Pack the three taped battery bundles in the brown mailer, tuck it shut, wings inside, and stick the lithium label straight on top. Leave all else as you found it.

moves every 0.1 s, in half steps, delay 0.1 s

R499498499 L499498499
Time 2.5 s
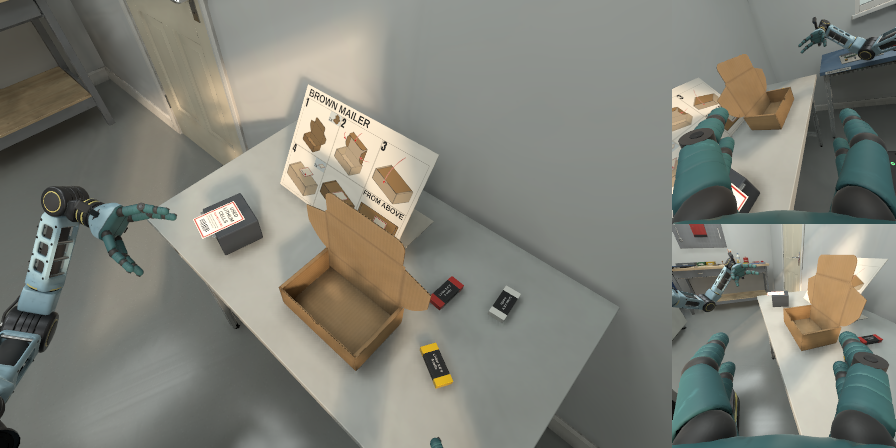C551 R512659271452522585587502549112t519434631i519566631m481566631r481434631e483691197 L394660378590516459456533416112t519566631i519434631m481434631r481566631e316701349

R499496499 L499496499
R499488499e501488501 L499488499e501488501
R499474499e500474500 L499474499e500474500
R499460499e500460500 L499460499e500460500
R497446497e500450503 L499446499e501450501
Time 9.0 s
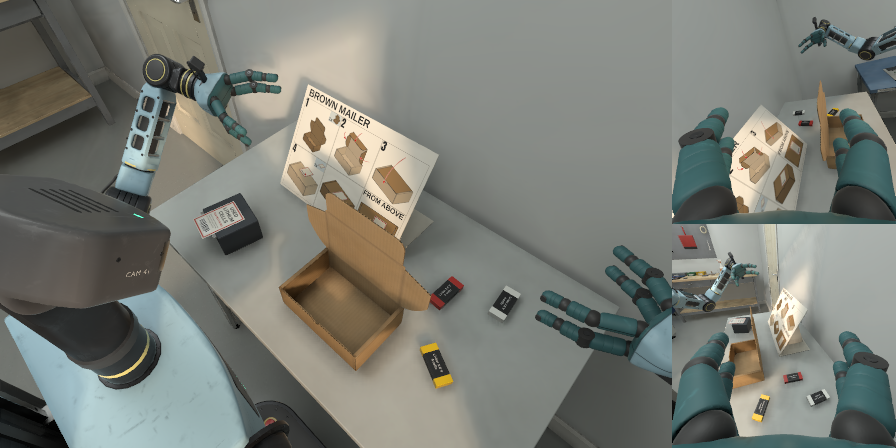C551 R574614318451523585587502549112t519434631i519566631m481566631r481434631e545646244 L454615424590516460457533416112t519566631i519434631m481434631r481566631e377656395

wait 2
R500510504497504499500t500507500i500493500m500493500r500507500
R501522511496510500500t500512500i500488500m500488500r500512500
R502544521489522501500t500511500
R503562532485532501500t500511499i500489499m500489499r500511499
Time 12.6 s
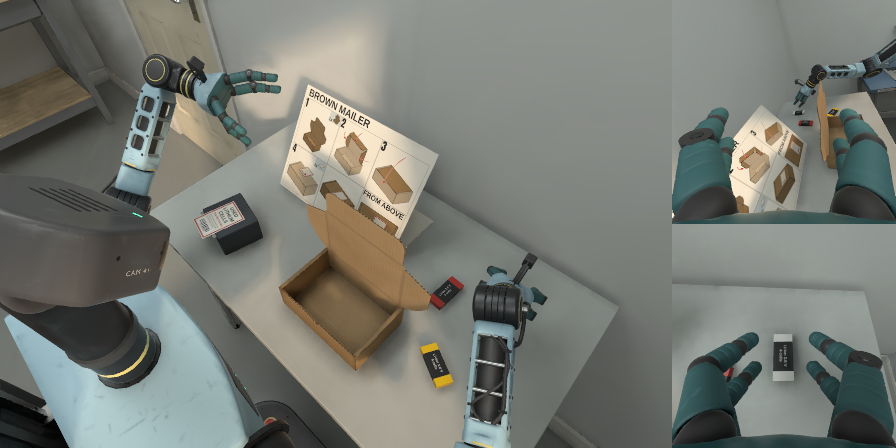C551 R582686358546571553575500434052t519466631i519534631m481534631r481466631e533667258 L454615424590516460457533416112t519566631i519434631m481434631r481566631e377656395

R509536509
R515562517
R520578521
R517576520
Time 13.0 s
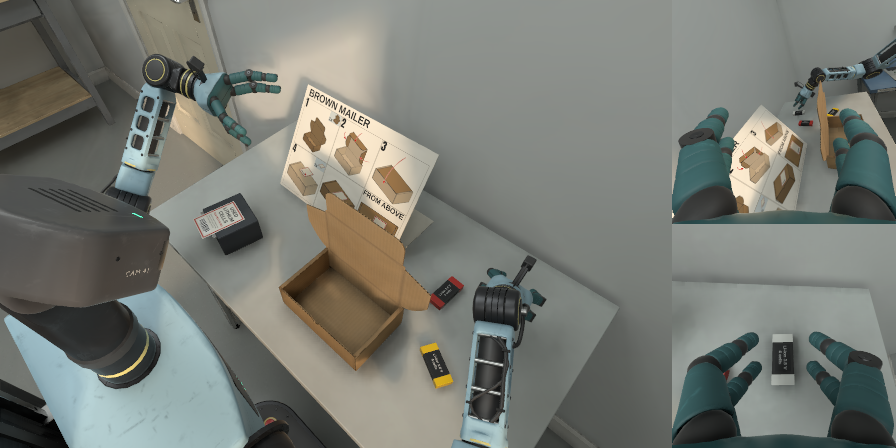C551 R584691360546571553575500434052t519466631i519534631m481534631r481466631e532668260 L454615424590516460457533416112t519566631i519434631m481434631r481566631e377656395

R515562517t500506500i500494500m500494500r500506500e493504522
R509540509t500503499i500495499m500495499r500505499
R505522504t500514497i500478495m500478495r500522495
Rt500505500i500495500m500495500r500505500
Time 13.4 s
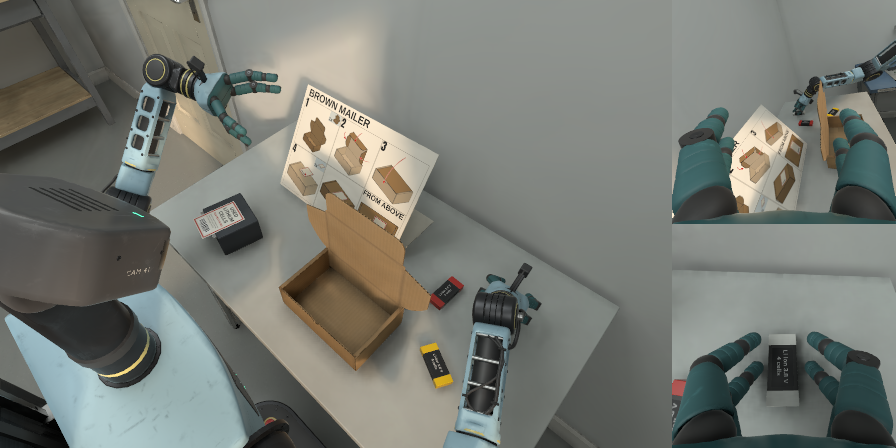C551 R586702363546571553575500434045t519470631i519531631m481531631r481469631e531669263 L454615424590516460457533416112t519566631i519434631m481434631r481566631e377656395

Ri500496501m500496501r500499501
Rt500500502i500502502m500500501r500500501
Rt500512497i500481494m500479494r500521494
Rt500524490i500464482m500464482r500538482
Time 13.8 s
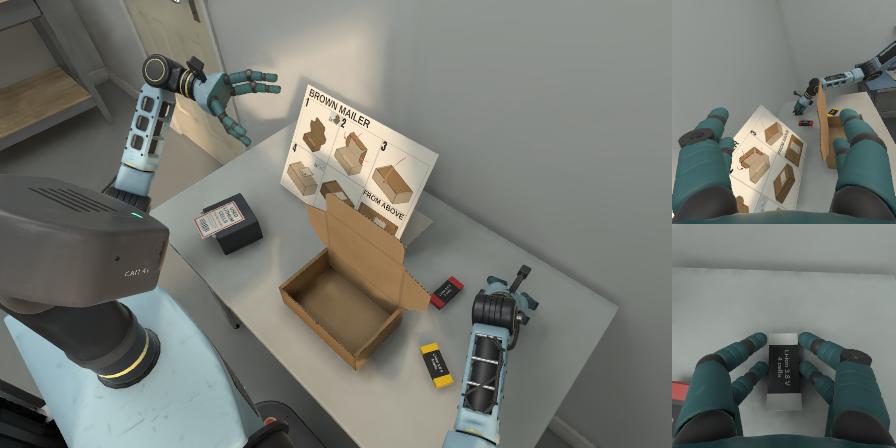C551 R587703363546571553575500434032t519475631i519523631m481525631r481473631e531669264 L454615424590516460457533416112t519566631i519434631m481434631r481566631e377656395

Rt500524488i500463478m500461478r500540478
Rt500491503i500514504m500499500r500502500
Rt500487506i500522509
Ri500521508
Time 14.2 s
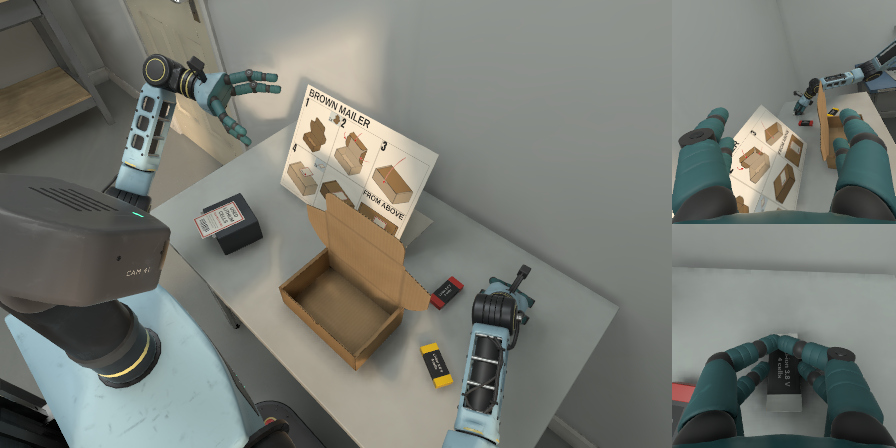C551 R587703363546571553575500434000t519490626i519502623m481523631r481476631e531669264 L454615424590516460457533416112t519566631i519434631m481434631r481566631e377656395

Rm500497500r500504500
R499498498i500504501m500496500r500505500
Rm500495500
Rr500506499
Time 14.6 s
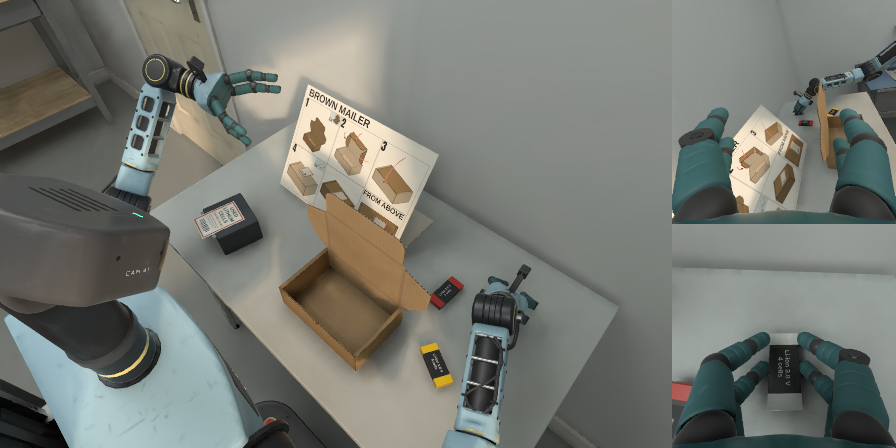C551 R587703363546571553575500434028t519478631i519522631m481525632r481476632e531669264 L454615424590516460457533416112t519566631i519434631m481434631r481566631e377656395

Rm500494499
Rm500493499r500506499
R498494496m500493498r500507498
R496486493m500492498
R487474484500496500500r500508498
R472464472500490500500m500492498
R451458458500480500500m500491498r500509498
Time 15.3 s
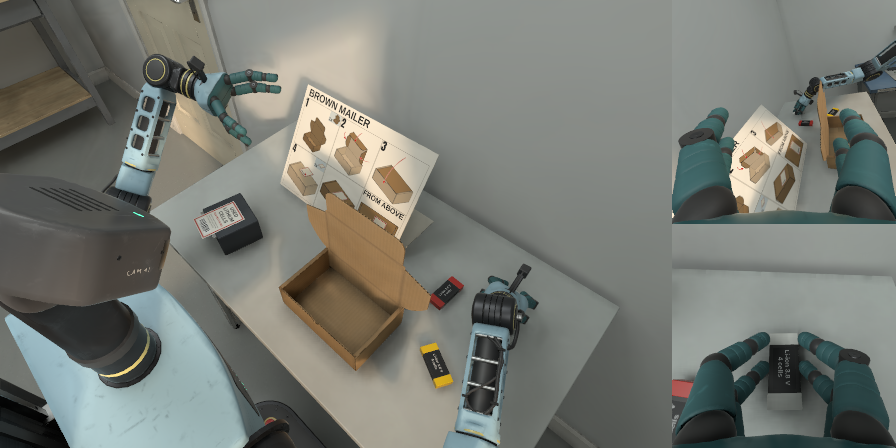C551 R586701363546571553576500435028t519478631i519522631m481524632r481476632e531669263 L454615424590516460457533416112t519566631i519434631m481434631r481566631e377656395

R430462444500468500500m500491497r500509497
R412468435500458500500
R404472428500454500500m500490497r500510497e506472391
R400474428500450500500m500490497e507458388
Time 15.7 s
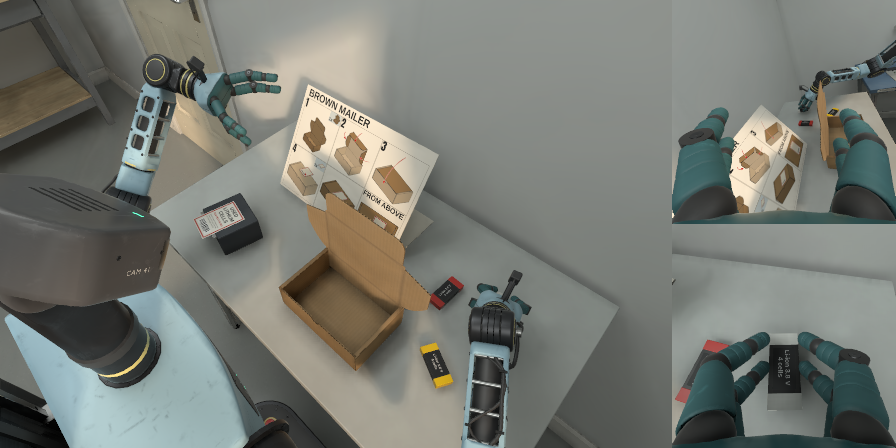C551 R576695355538571560585500447028t519478631i519522631m481524632r481476632e532669250 L454615424590515460457533416112t519566631i519434631m481434631r481566631e377656395

R397474427499450503500m500489497
R395476428499448503500r500511497
R394474431499448503500
R394474438498448501500m500488497r500512497
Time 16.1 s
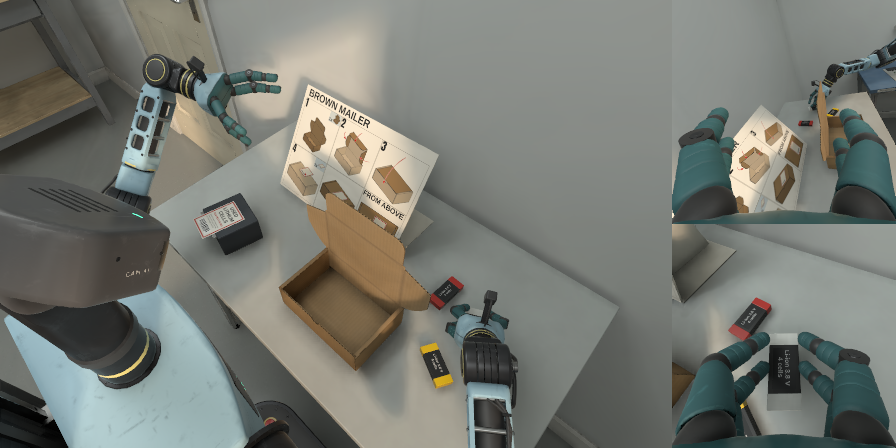C551 R559691343520571568596499472028t519478631i519522631m481524631r481476631e532661231 L454615424590515460457533416112t519566631i519434631m481434631r481566631e377656395

R390472444498448501500
R388470457499448503500m500488496r500512496
R386464471499448503500m500487496r500513496
R388462493501448502500
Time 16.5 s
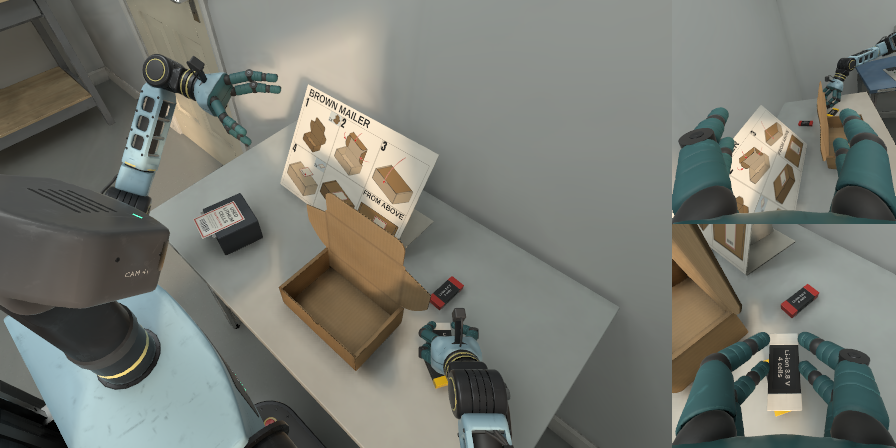C551 R540687334500571570600499501028t519478631i519522631m481524631r481476631e533649219 L454615424590516460457533416112t519566631i519434631m481434631r481566631e377656395

R388464515501448502500
R390468539501448502500m500486496r500514496
R391474559501448502500
R389482573500448500500
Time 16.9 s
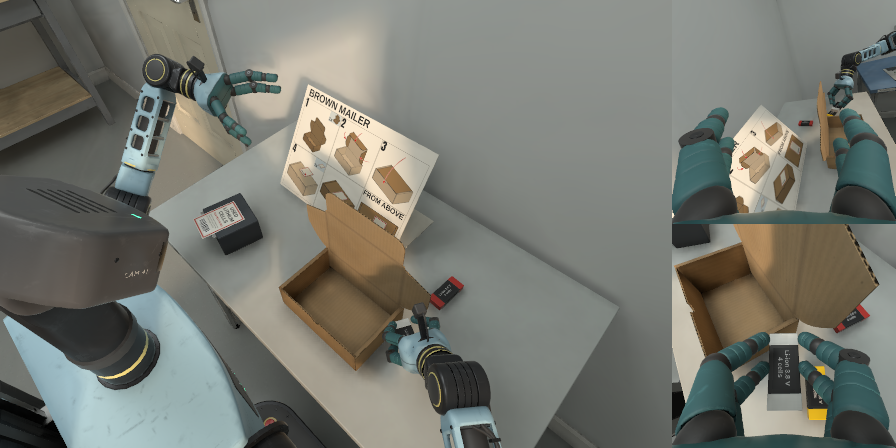C551 R522681335480571568596500529028t519478631i519522631m481524631r481476631e534650222 L454615424590516460457533416112t519566631i519434631m481434631r481566631e377656395

R390492584500448500500r500515496
R393498589500450500500m500485496
R401500587500454500500
R420502575500462500500m500485495r500516495
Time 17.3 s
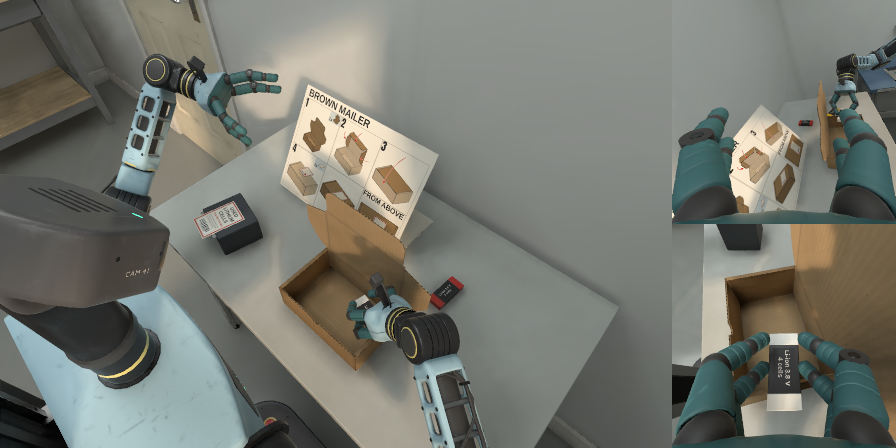C551 R503679348461571558583500556028t519478631i519522631m481524631r481476631e535664244 L454615424590516460457533416112t519566631i519434631m481434631r481566631e377656395

R443500555500472500500m500484495
R466500531
R484498513503492501500r500517495
Rm500483495
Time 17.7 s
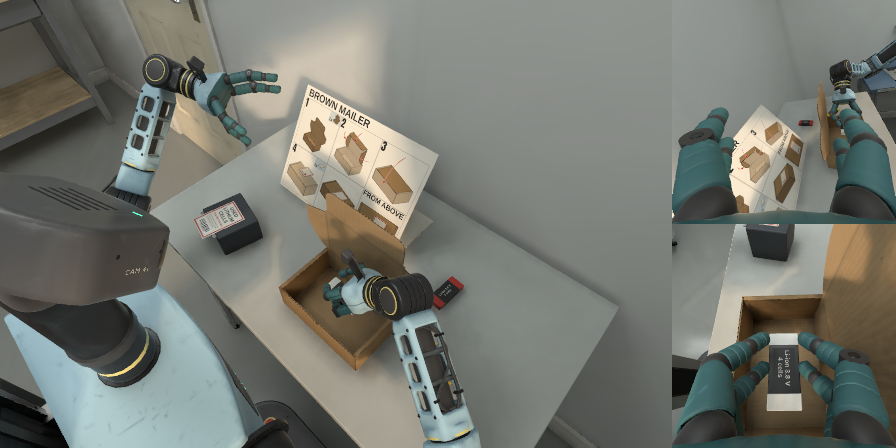C551 R492680359451571550571501570028t519478631i519522631m481524631r481476631e533667261 L454615425590516460457533416112t519566631i519434631m481434631r481566631e377656395

hold
Rr500518495
hold
Rm500482494r500518494
hold
R501500497r500519494
R503500496m500481494
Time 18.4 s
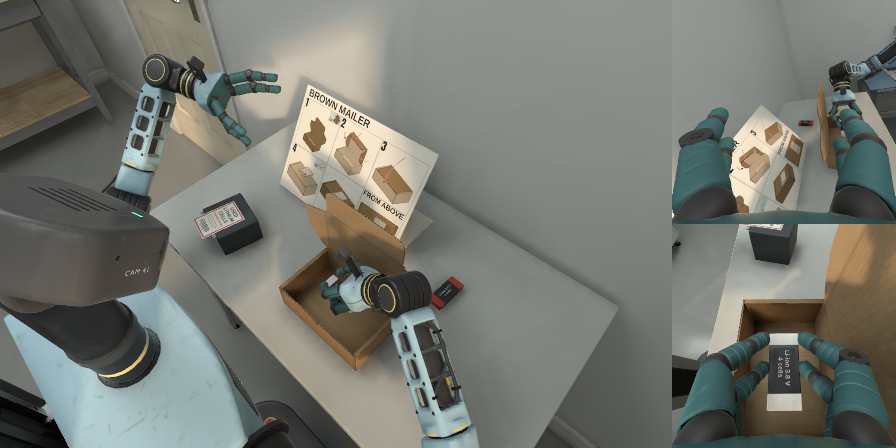C551 R491680360450571550570500571028t519478631i519522631m481524631r481476631e533667262 L454615424590516460457533416112t519566631i519434631m481434631r481566631e377656395

hold
hold
Rm500480494r500520493
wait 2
R501516497m500480493
R501536497m500479493r500521493
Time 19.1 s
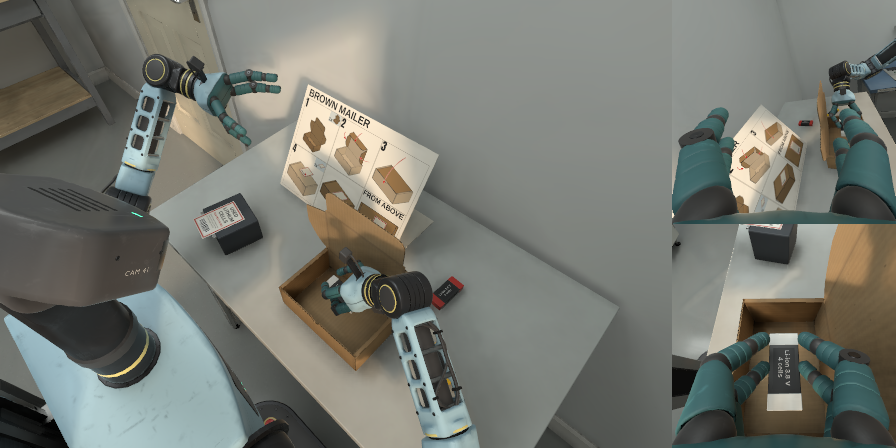C551 R491680360450571550570500571028t519478631i519522631m481524631r481476631e533667261 L454615424590516460457533416112t519566631i519434631m481434631r481566631e377656395

R501564497
R499582498
R501590497r500522492
R500584496t500494500i500506500m500484494r500516494
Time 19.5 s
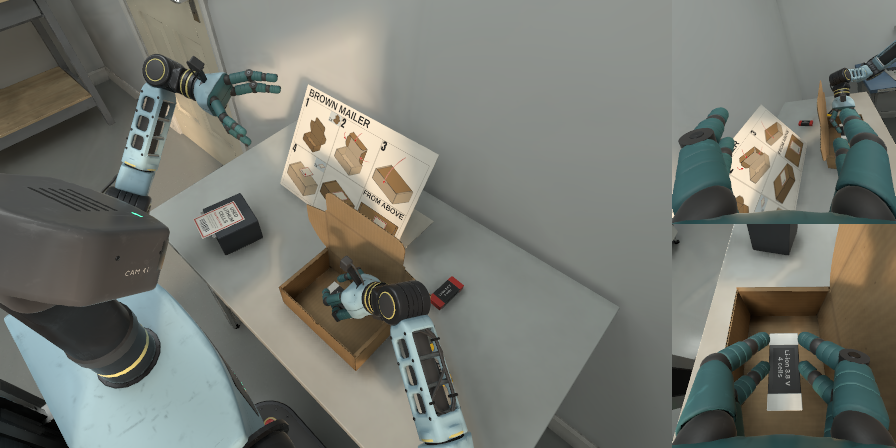C551 R492689360449571550570500571028t519478631i519522631m481524631r481476631e531670259 L454615424590516460457533416112t519566631i519434631m481434631r481566631e377656395

R500566496t500488500i500512500m500491496r500509496
R500544496m500493496r500507496
R498522496m500495496r500505496
R499510498m500497497r500503497
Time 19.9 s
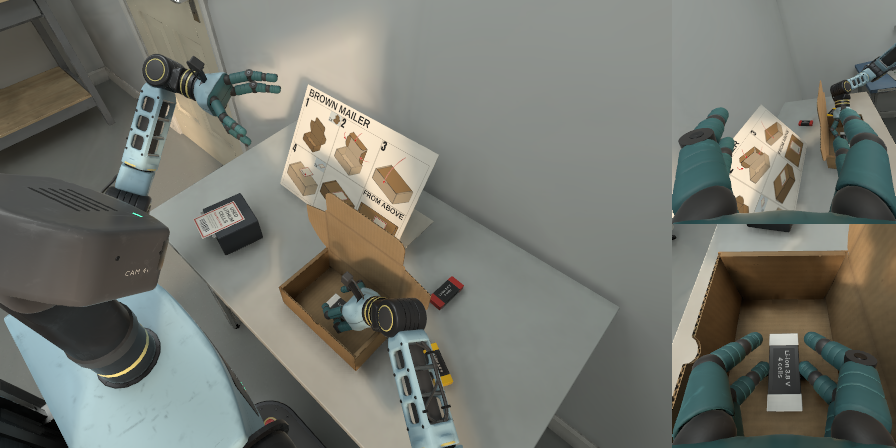C551 R492701360449570550570500571046t519468631i519531631m481524631r481476631e528673257 L454615424590516460457533416112t519566631i519434631m481434631r481566631e377656395

Rm500498498r500502498
Rm500500499r500500499
Rm500501500r500498500
Rm500503501r500497501
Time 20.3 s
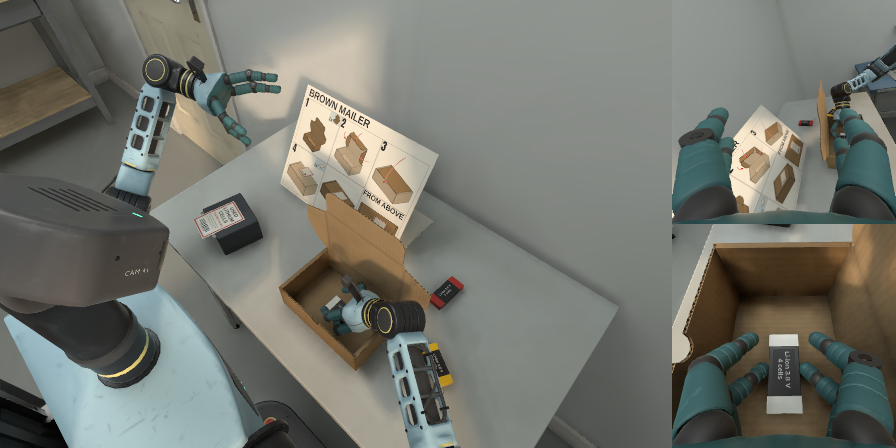C551 R491703360450571550570500571051t519466631i519534631m481525629r481475629e527673257 L454615424590516460457533416112t519566631i519434631m481434631r481566631e377656395

Rm500504501r500496501
Rm500506502r500494502
Rm500506502r500494502
Rm500505501r500495501
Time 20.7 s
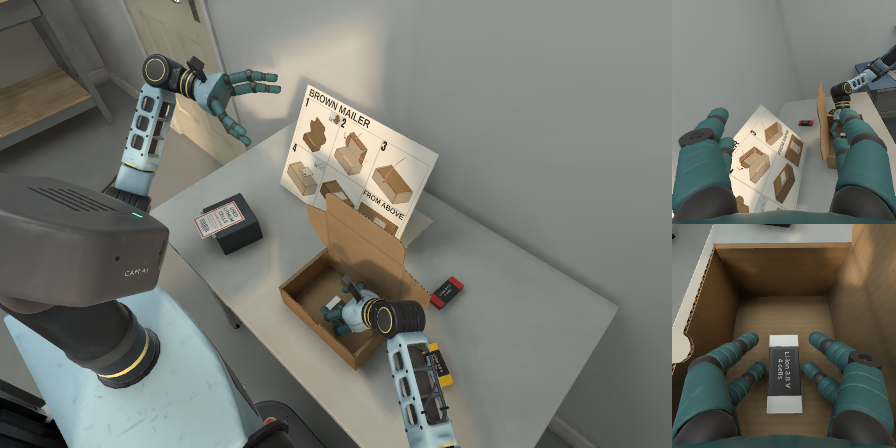C551 R491702360450571550570500571052t519466631i519534631m481530630r481470630e528673257 L454615424590516460457533416112t519566631i519434631m481434631r481566631e377656395

hold
hold
R500488496
R502474495
R508450485
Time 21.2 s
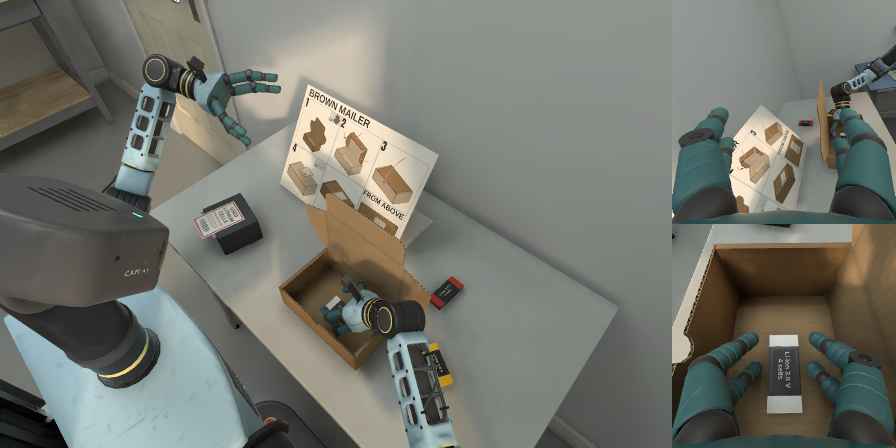C551 R491702360450571550570500571052t519466631i519534631m481534631r481466631e528673257 L454615424590516460457533416112t519566631i519434631m481434631r481566631e377656395

R517432471
R534418448500502500500
R548416428
R565426412500502500500
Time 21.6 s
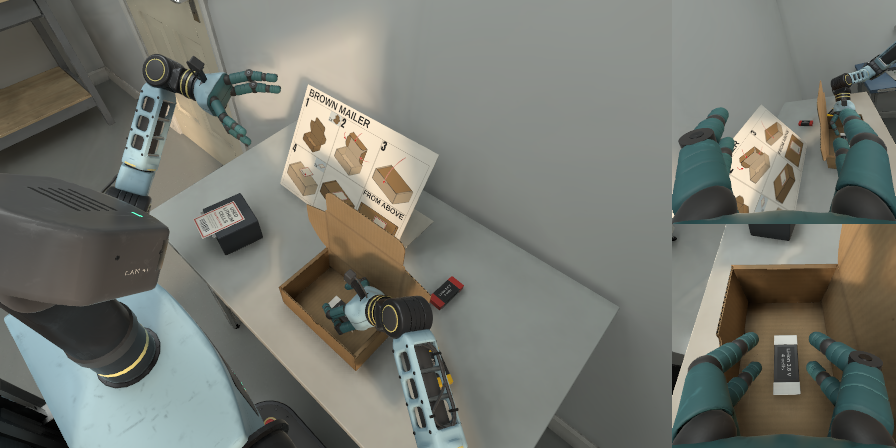C551 R494692356450571550571500571052t519466631i519534631m481534631r481466631e531670254 L454615424590515460457533416112t519566631i519434631m481434631r481566631e377656395

R576440404t500494500i500506500m500506500r500494500
R584468402498502501500t500482500i500518500m500518500r500482500
R591494406t500477500i500523500m500523500r500477500
R595520419498502501500m500519500r500481500
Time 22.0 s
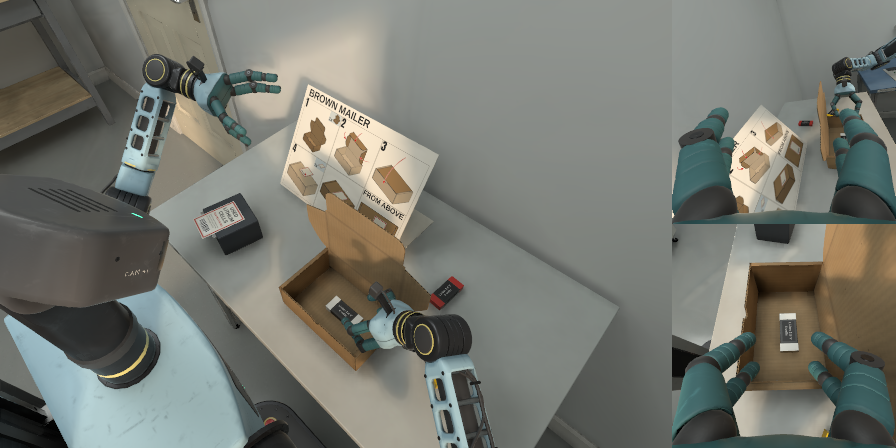C551 R506682341451571551572500569063t519460632i519539631m481539631r481461631e535661238 L454615424590515460457533416112t519566631i519434631m481434631r481566631e377656395

R599538435500502500500
R602544467500502500500
R607542498
R608532534499504498500i500501500
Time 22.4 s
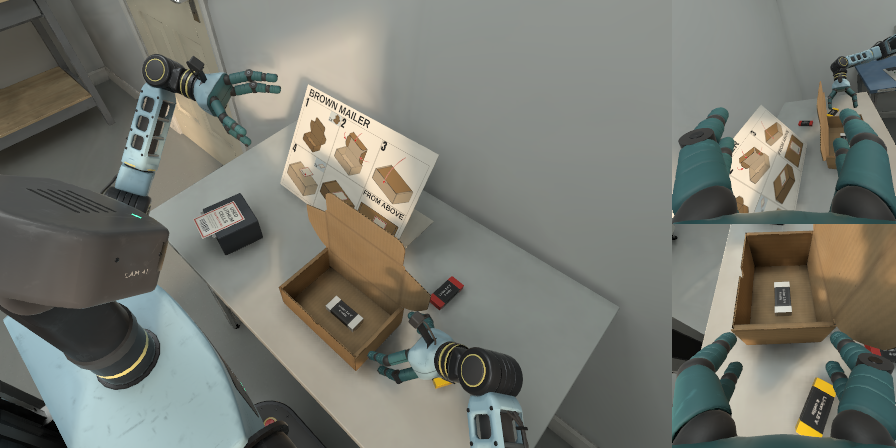C551 R522686330451570552573500568098t519442631i519557631m481557631r481443631e535654227 L454615424590516460457533416112t519566631i519434631m481434631r481566631e377656395

R604522561
R599510582499504498500
R593500596499504498500
R582490606
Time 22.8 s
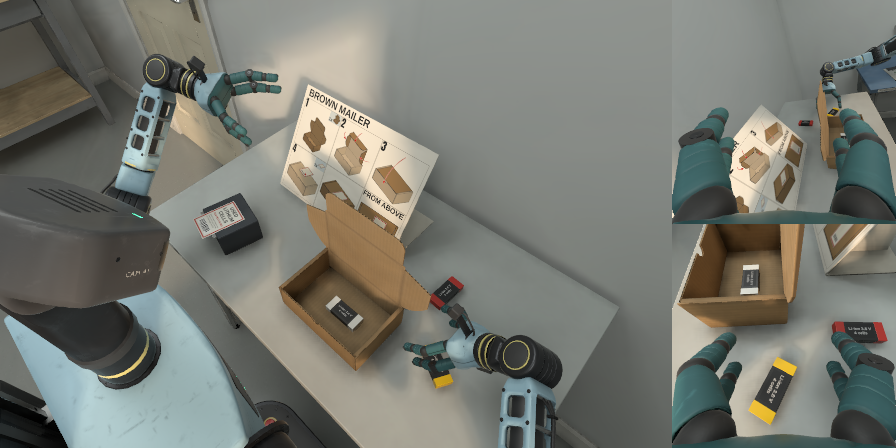C551 R540691338452570552574501568100t519442631i519558631m481558631r481442631e537659239 L454615424590516460457533416112t519566631i519434631m481434631r481566631e377656395

R570480613501504497500
R554474607501504497500
R538472595
R524478569501504497500
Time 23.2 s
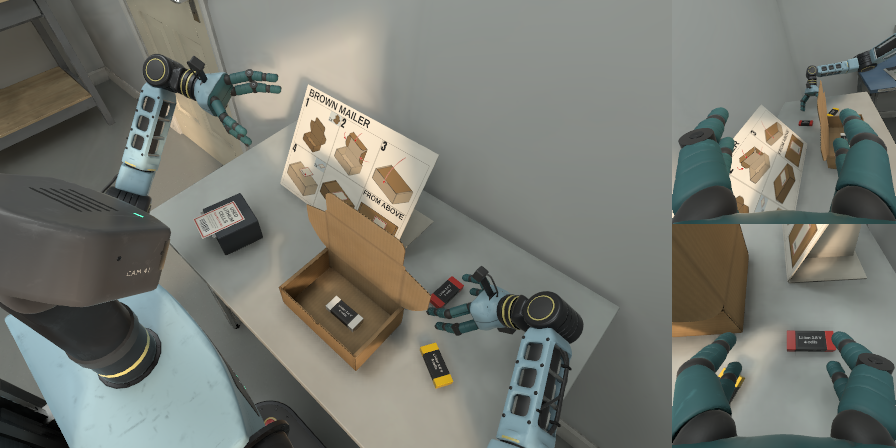C551 R553689356452570553575501567100t519442631i519558631m481558631r481442631e540658262 L454615424590516460457533416112t519566631i519434631m481434631r481566631e377656395

R513484543
R507492521
hold
R501498502499502498500
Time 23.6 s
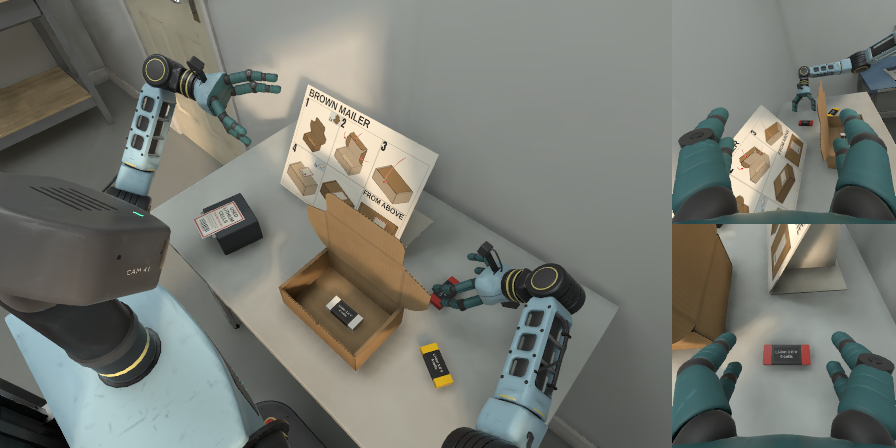C551 R556686366453570553575501566100t519442631i519558631m481558631r481442631e540654272 L454615424590516460457533416112t519566631i519434631m481434631r481566631e377656395

hold
hold
hold
R496516502
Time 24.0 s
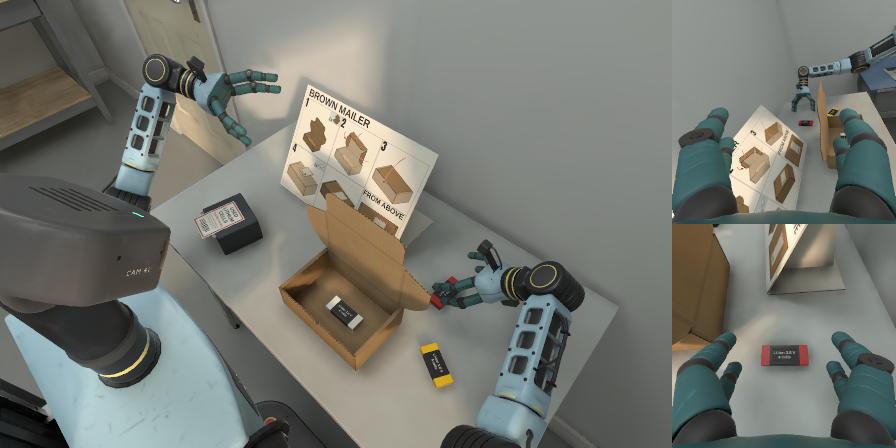C551 R556686366454571553576500565100t519442631i519558631m481558631r481442631e540654273 L454615424590516460457533416112t519566631i519434631m481434631r481566631e377656395

R490536507
R484562517
R480576522
R482574521
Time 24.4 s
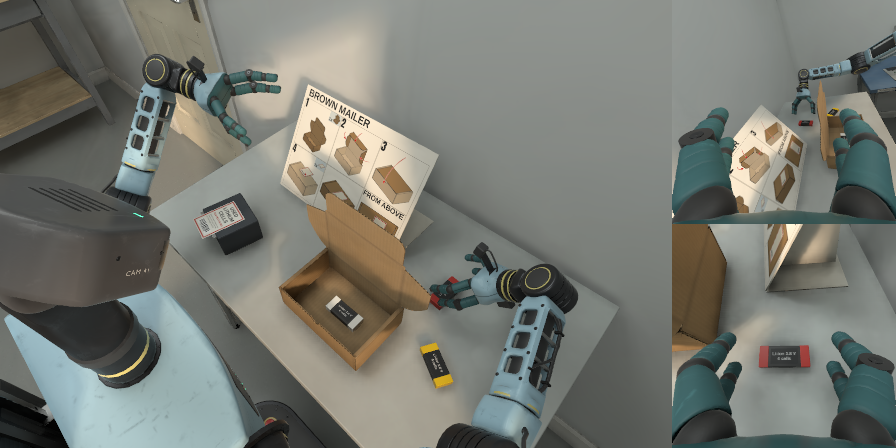C551 R555691368454571553576500565100t519442631i519558631m481558631r481442631e539656274 L454615424590516460457533416112t519566631i519434631m481434631r481566631e377656395

R483562515t500505500i500495500m500494500r500506500
R489540510t500511500i500489500m500488500r500512500
R493524504t500509500i500492500m500492500r500508500
Rt500509501i500485501m500486501r500515501
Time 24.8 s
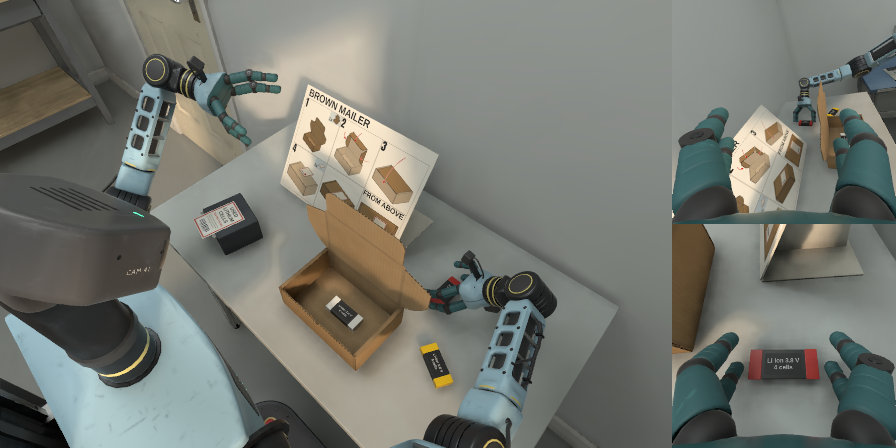C551 R553702371454571553576501565091t519447631i519554631m481553631r481447631e535658278 L454615424590516460457533416112t519566631i519434631m481434631r481566631e377656395

Rt500520499i500467497m500467497r500534497
Rt500532495i500450488m500448488r500552488
Rt500525496i500461490m500452490r500548490
Rt500485500i500522501m500498499r500502499
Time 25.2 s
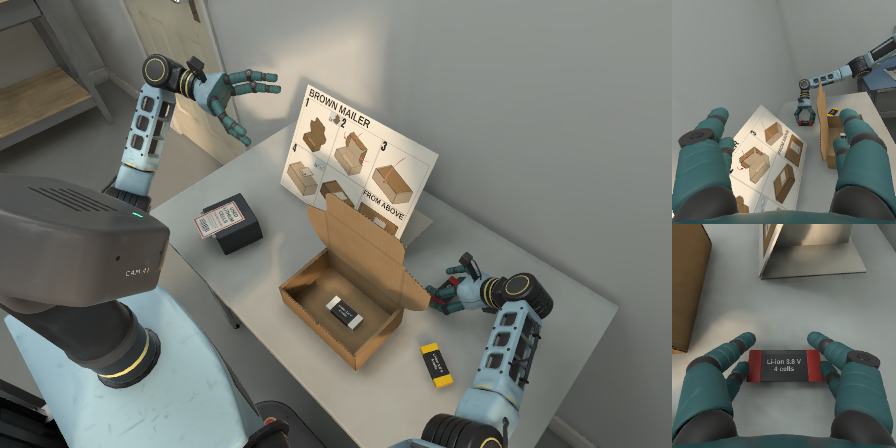C551 R552703371454571553576500565039t519469631i519524630m481548631r481453631e535659278 L454615424590516460457533416112t519566631i519434631m481434631r481566631e377656395

Ri500537506
Rm500497499
Rm500495500r500504500
hold
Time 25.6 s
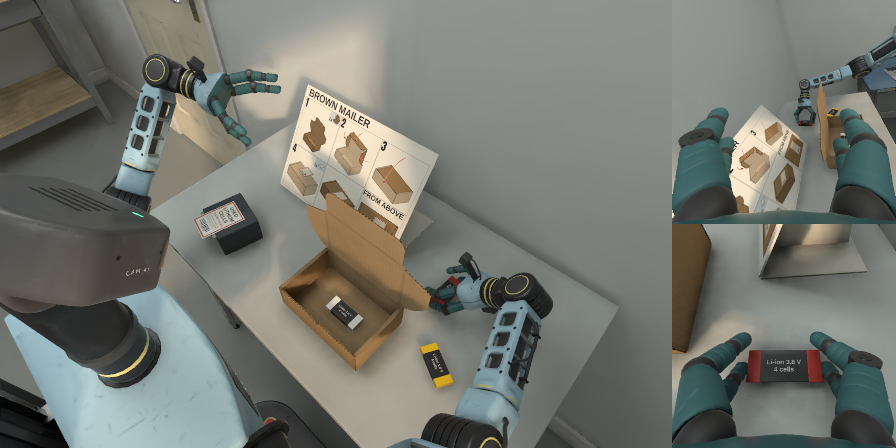C551 R552703371454571553576500565067t519456631i519539632m481549630r481451630e535659278 L454615424590516460457533416112t519566631i519434631m481434631r481566631e377656395

R500494496m500494501r500505501
R503486494m500493501r500506501
R510472484500504500500r500507501e512492480
R520456469502508499500m500492501e520492460
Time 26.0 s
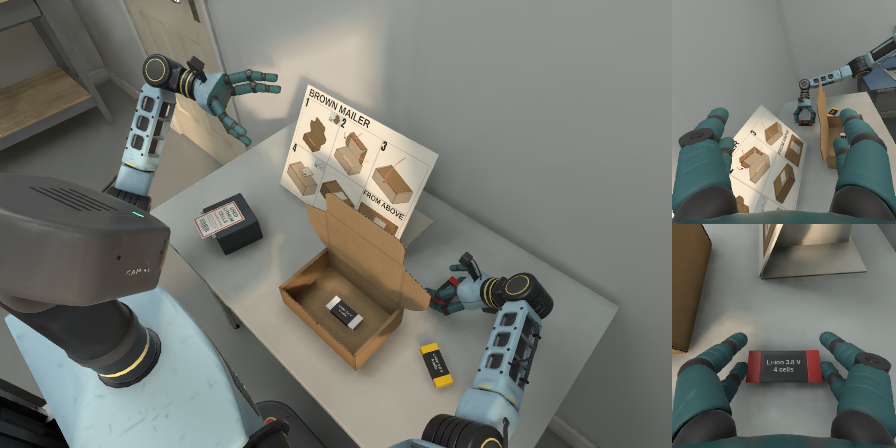C551 R552703371454571553576500565075t519454631i519545631m481549631r481451631e535659278 L454615424590516460457533416112t519566631i519434631m481434631r481566631e377656395

R533444447500516500500r500508501
R546438424501526502500m500491501r500509501 L500498496
R558434407501534502500
R564434397500538500500m500491501r500510501
